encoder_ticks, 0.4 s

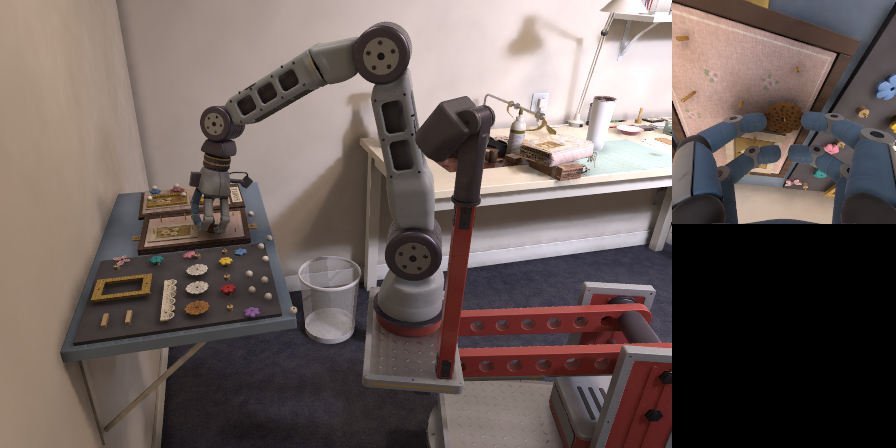R joints 4 7 114 13 49 -138, 800 8 852, 21 16 -97, -59 81 0, 34, tips 18 -24 131, 18 25 132, -18 12 127, -18 -11 127. Torso joints 153. Base. Camera 387 1019 1382, 9 -89 -44, -99 -11 0
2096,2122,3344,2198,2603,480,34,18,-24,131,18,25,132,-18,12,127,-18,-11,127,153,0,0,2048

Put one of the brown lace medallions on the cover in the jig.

2096,2129,3356,2202,2585,475,19,18,-17,128,18,14,127,-18,11,127,-18,-11,127,153,0,0,2048
